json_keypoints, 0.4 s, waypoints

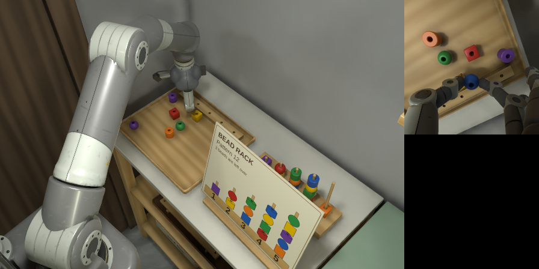R 672 269 72, 3 4 -100, 64 77 5, 24, tips 0 -25 176, 30 105 171, 0 23 178, -30 108 170. Base. Camera -20 -485 1116, 45 46 -77, 67 -74 -5
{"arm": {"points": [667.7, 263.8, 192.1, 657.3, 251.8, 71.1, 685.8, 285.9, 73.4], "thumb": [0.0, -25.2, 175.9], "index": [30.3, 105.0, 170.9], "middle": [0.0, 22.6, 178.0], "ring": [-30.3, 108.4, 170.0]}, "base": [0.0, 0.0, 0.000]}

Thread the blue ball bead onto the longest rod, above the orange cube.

{"arm": {"points": [658.1, 159.1, 224.8, 651.0, 153.9, 104.2, 673.6, 172.7, 105.6], "thumb": [0.0, -14.7, 172.9], "index": [30.3, 95.0, 176.0], "middle": [0.0, 6.6, 173.0], "ring": [-30.3, 104.1, 172.4]}, "base": [0.1, 0.0, 0.000]}
